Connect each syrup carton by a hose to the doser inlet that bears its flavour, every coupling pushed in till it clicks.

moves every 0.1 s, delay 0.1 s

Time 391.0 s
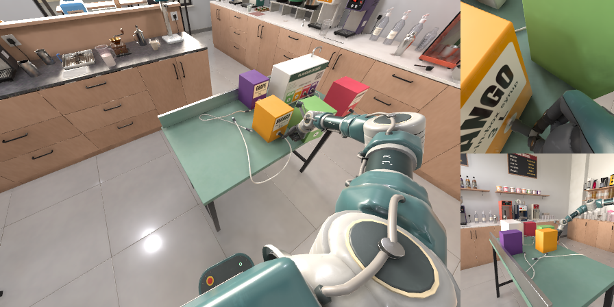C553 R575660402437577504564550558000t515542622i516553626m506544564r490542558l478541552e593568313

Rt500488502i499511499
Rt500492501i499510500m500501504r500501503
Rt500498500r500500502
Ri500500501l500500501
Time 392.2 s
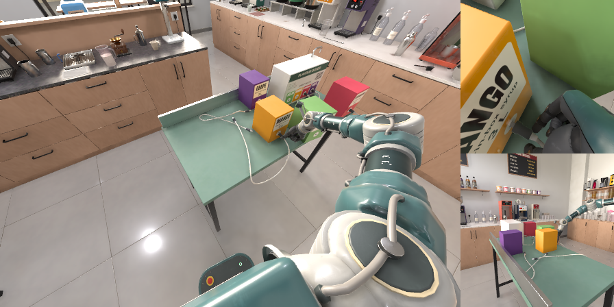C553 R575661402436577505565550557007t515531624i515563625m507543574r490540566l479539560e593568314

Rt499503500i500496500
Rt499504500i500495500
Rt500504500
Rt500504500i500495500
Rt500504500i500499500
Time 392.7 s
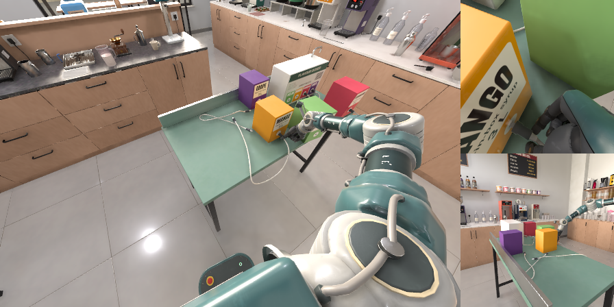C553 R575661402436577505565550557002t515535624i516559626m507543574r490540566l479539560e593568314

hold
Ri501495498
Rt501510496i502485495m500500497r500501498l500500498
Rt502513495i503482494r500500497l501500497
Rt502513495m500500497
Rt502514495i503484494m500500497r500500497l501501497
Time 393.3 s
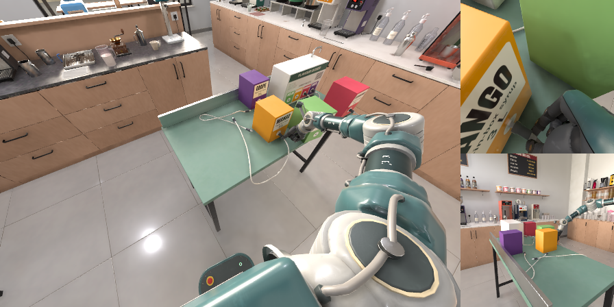C553 R575661402437577505565550557000t515537624i516556625m507543572r490541564l479539558e592568314

Rt501515495m500500497r500500497
Rm500500497l501500498
Rt501518493i503481492m500500497r500500497l500500498
Rt502521491i504477490m500500497l500500498
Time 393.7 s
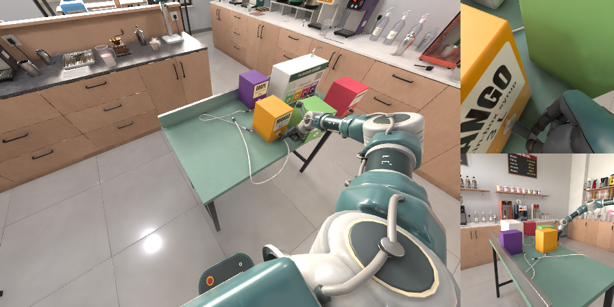C553 R575661402437577505565550557000t516538624i516556625m507544569r490540561l479540555e592568314

Rt502520492i504479491
R500497499t501512496i502487495m500500502r500500501l500500501
Rt500500499i500499499m500500502r500500502l501498503
R500497498t500495501i500505500m500500507r500501505l500499505
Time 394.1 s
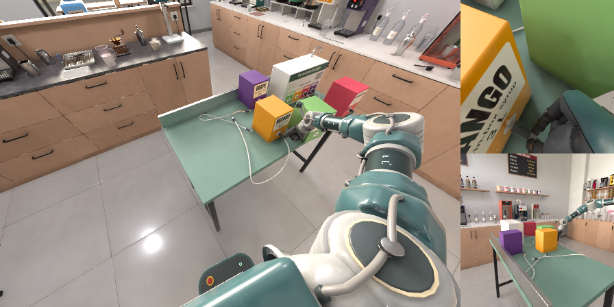C553 R576661402437577505565550557000t515538624i516556625m507544567r490540559l479540553e592568314

Rt500495501i500505500
R499498498t500504499i501495498r500500504l500501503
Rt501512496i502486496m500500499r499500500l500501499
Rt502519493i503480493m500500497r500500497l501500497
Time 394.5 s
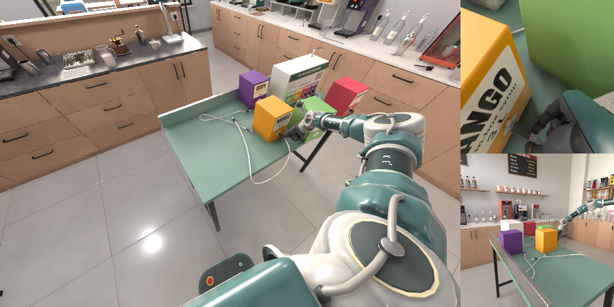C553 R576660403436577505565550557002t515534624i516560625m507544573r490541564l479539558e593568313

Rt501514495i502485495r500500497l501500497
Rm500500497r500500497l501501498
Rm500500497r500500497l501501498
Rm500500497l500500498
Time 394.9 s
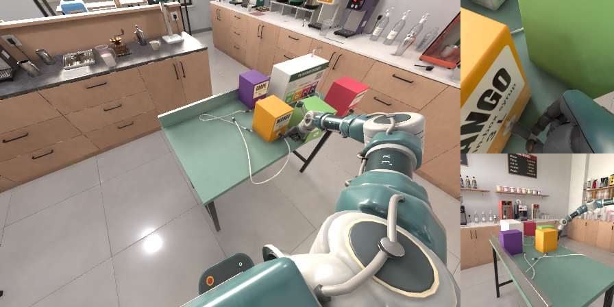C553 R576660402437577505565550557000t515537624i516556625m507544570r490540562l479539556e593568313

Rm500500497r500501497l500500498
hold
Rt501513496i502487495m500500498r500500498l500500499
R499497498t500507498i501493497m500500502r500499502l500500501
R500497497t500499500i500501500r500498503
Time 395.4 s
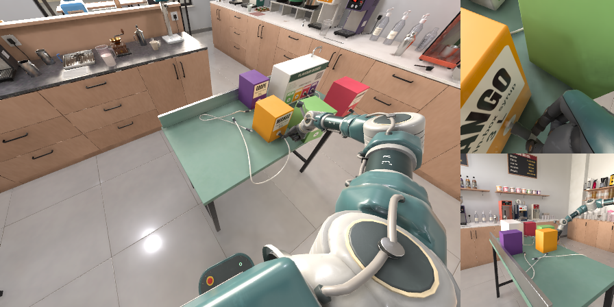C553 R576660402437577505565550557000t516537624i516556625m507544566r490541558l479540553e593568313

Rt499496500i499505500m499500508r500500507l500499505
Rt499496501r500500505
Rt500499500i500501500r500501505l500499505
Rt500507498i501492498m500500501r500500501l500500502
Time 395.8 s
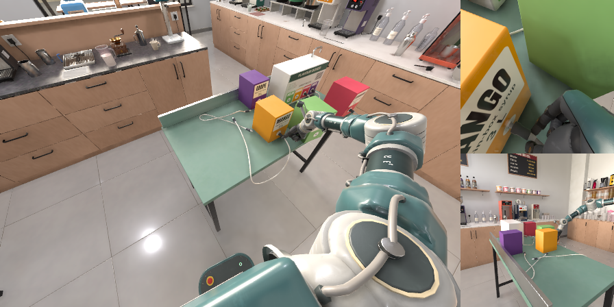C553 R576660402436577505565550557003t515534624i516560625m506544573r490540564l478539557e593567313

Rt502516495i503485495m500500497r500501498l501501499
Rt500503501i500501501m501500500r500500501l501500501
Rt501505499i501495499r500500501l501500500
Rt502517493i503483493m500500498r500500499l500500499
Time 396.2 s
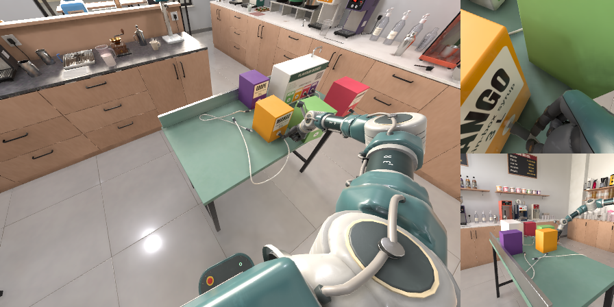C553 R576660402436577505565550557000t515537624i517557625m506544572r490541564l479539558e593567313

Rt504530486i506470485r500500497
Rt503530485i505470484l501500497
R498498499t503529486m500500497r500500497l501501497
Rt503524489i505475488m500500497
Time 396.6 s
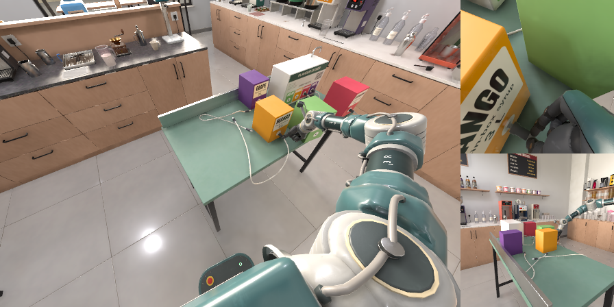C553 R576660402436577505565550557000t515539623i516556625m506544571r490540563l479539557e593567313

Rt502519492i503480491m500500497r500500497l500500498
Rt502516494i503484494m500500498l500500498
Rt501512495i501488495m500500499l500500499
R496499499t499503499i498495498m500500503r500500502l500500502
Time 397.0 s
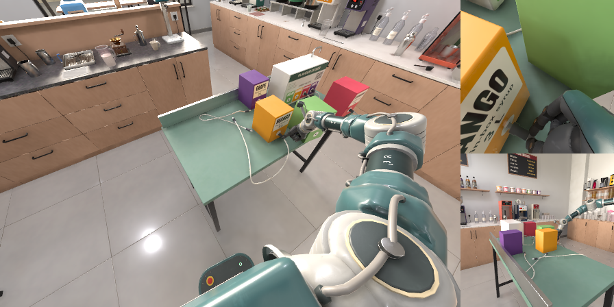C553 R577660402437577505565550557000t517539624i520555625m506544567r491540560l479540554e593567313

Rt499496500i498503500m500500506l500499506
R498500498t500494501i499505501m500500506r499501505
Rt500499500i499501500m500500504r499500505
Rt501509498i501492498m500500501r500500502l500501500
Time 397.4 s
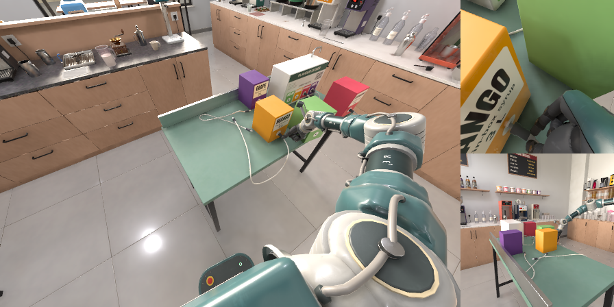C553 R576660403436577505565550557001t515535624i516558625m506544572r490540562l479539558e593568314

Rt502516496i503485495m500500497r500500497l501500497
Rt502518494i503482493r500500497
Rt501514495i502486494m500500497r500500497l501500497
Ri502486495m500500497r500500497l501500498
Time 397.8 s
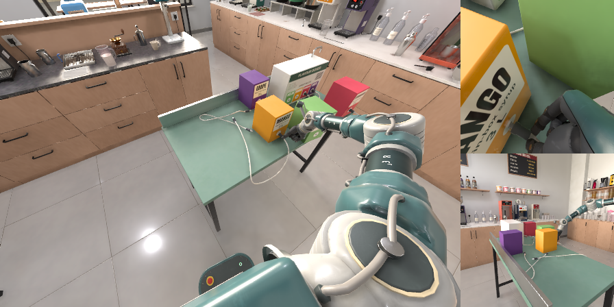C553 R576660402436577505565550557000t516538624i517557625m506544571r490540563l479539557e593568313

Rm500500497l500500498
Rm500500497r500500497l500500498
Rm500500497r500501497l500500498
Rt501515495i502485494m500500497l500501498
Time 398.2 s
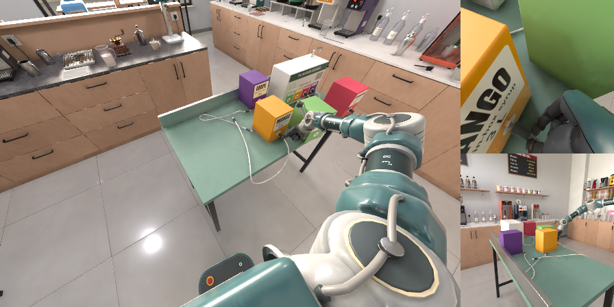C553 R576660402436577505565550557000t515538624i516557625m507544568r490540560l479539554e593568313

R496498500t502516494i503483493m500500497l500501498
R493497503t502517494m500500497r499501498
R493497503t502519493i503481492m500501498l500501499
Rt503523491i504477490m500501498r500501499l500501499
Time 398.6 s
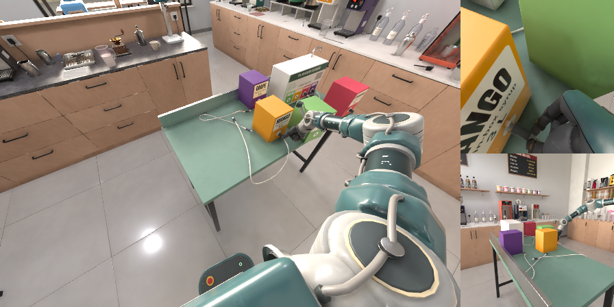C553 R576660403437577504565550557000t515538624i517557625m507544564r490541557l479540552e592568314

Rt504526488i506473487r500502499l500501499
Rt504530485i506470484
Rt505535481i507465480
R494497502t506538479i508463477
R493496503t506538478i508462476
hold
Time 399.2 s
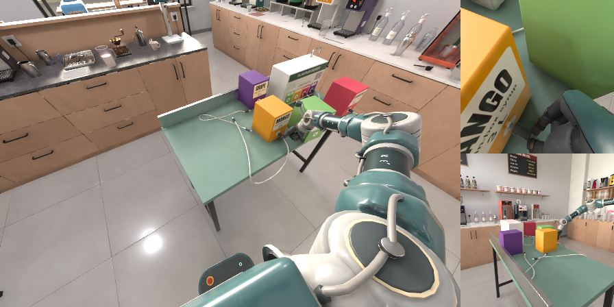C553 R575660403437578504566550557000t514539624i516557625m507545563r490543556l478541551e591568315

hold
R495496500
R497496497
R497496497t506536479i508462477
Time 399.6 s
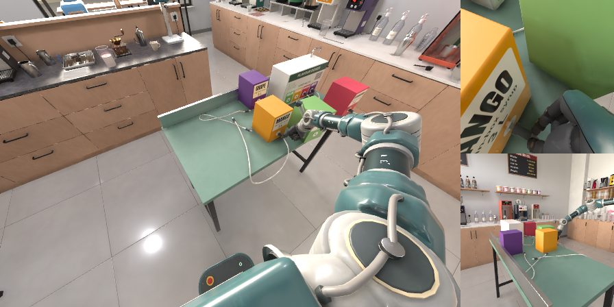C553 R575660403437578504566550557000t514540624i516557625m507545563r490543556l478541551e591568315

hold
hold
R493497501
R491497504t505535481i508463478
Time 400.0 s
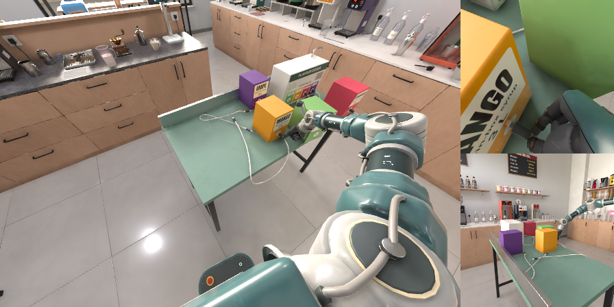C553 R576660402437577505565550557000t515541623i516557625m507545563r490543556l478541551e593567313

hold
R492496503
hold
hold
R497499499t505531483i507465481m500500501r500500501l500500501
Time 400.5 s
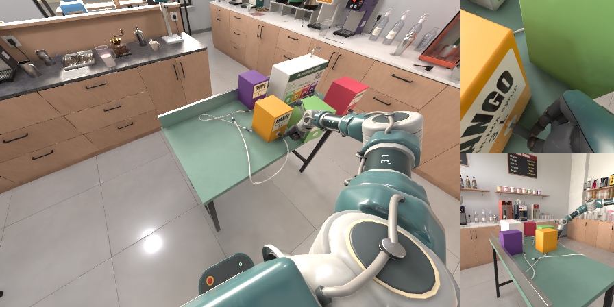C553 R575660403437578504566550556000t515541623i516558626m507545563r490543556l478541551e591567315

R500501497t503517493i504479491m500498503r500499502l501499503
R500501497t501499499i501497498m500498509r500498505l501498507
Rt500492501i499503500m500499506r500497508l500499505
Rt500492501i500504500m500500504r500498507l500499503
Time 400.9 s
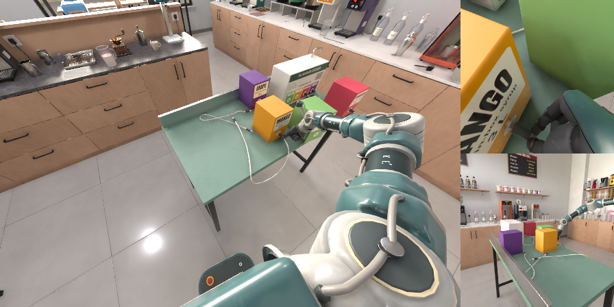C553 R576660403437577505565550557000t515539624i516558625m507543566r490542558l479540554e592568314

Rt500493501m500500502l500500502
Rt500497500i500503500r500500502
Rt500504500i500501500m499500504l501500502
Rt500506500r500500501
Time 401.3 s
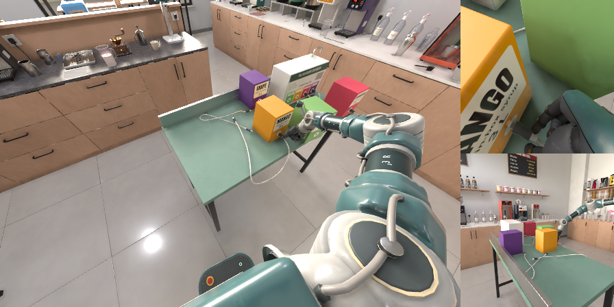C553 R576660403436577505565550557006t515531624i516562625m507543571r490540565l478540558e593568313

hold
Rt500505500
Rt500505500
Rt500501500i500499500
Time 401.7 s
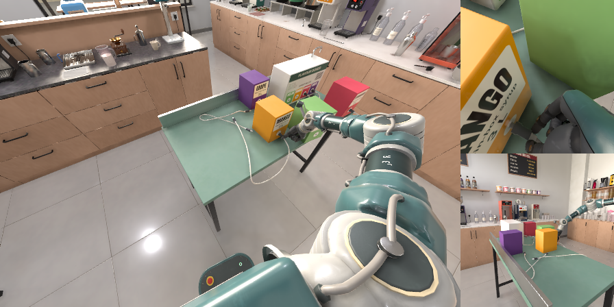C553 R576660403436577505565550557001t515537625i516562626m506543574r490540566l479539559e593568313

Rt501508497i501491498m500500499r500500499
Rt502518492i503481493m500500497r500500497l500500498
Rt504529486i505472487
Rt504530484i506471485m500500497r500500497l501500497
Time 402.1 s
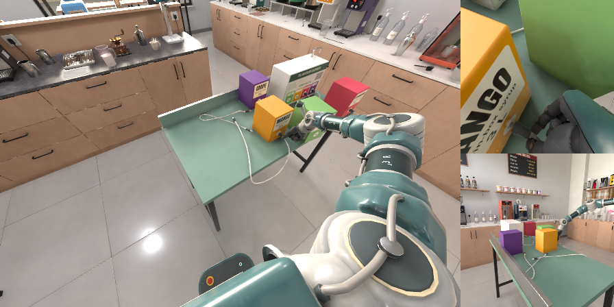C553 R576660403436577505565550557000t515539624i516559625m506543573r490540565l479539559e593568313

Rt503530485i505472486m500500497r500500497
Rm500500497r500500497l501501498
Rm500500497r500500497l500500498
Rt502523490i504478491m500500497r500500497l500500498
